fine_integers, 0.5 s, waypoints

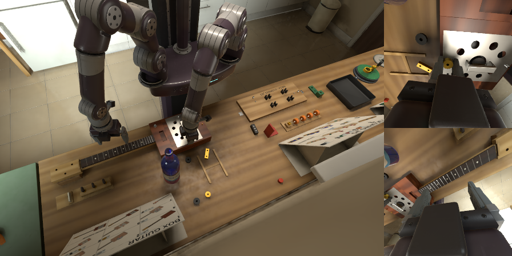R 247 -434 196, 0 -1 -100, -34 -94 0, 94. L 307 -115 71, -1 1 -100, -99 12 1, 24. Base. Camera 702 -325 948, -44 24 -86, 41 91 5
24725,-43370,19632,30888,-5447,70,9400,30664,-11518,7102,-20864,23483,159,2434,0,0,0

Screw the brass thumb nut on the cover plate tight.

24727,-43363,19633,30892,-5447,61,9400,30650,-11512,7001,-3817,31221,211,0,15,-8,1
